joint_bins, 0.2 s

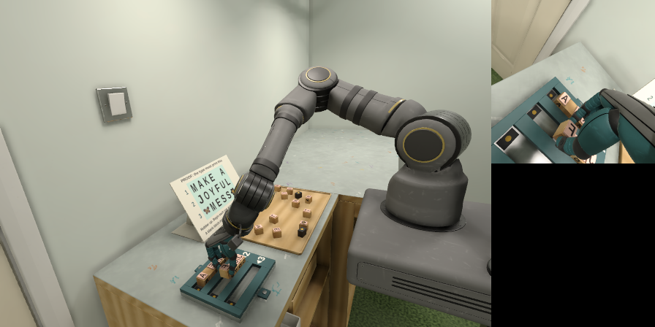R joints 19 64 63 117 69 -59 -73, 426 221 48, -12 0 -99, 99 0 -12, 11, tips 13 22 104, 13 54 105, 5 38 53. Torso joints 574. Base. Camera 126 595 452, 49 -81 -31, -87 -49 -7

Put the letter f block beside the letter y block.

128 128 128 128 128 128 128 0 128 128 128 128 128 128 128 128 128 128 128 128 128
